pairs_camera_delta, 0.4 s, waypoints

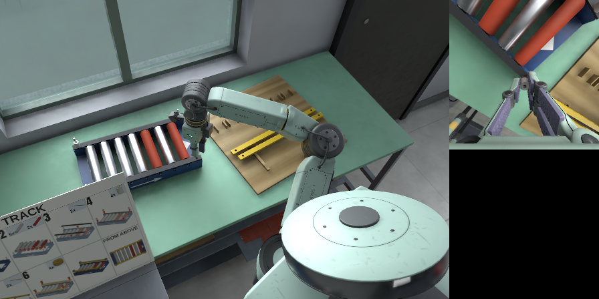R -89 0 1202, -6 58 81, 38 -74 56, 14. Base. Camera 1083, 5 -58 -81

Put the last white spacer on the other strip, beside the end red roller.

position x=-1 y=+9 z=+12 grip=-6 | base forward=+0 left=+0 turn_left=+0.0
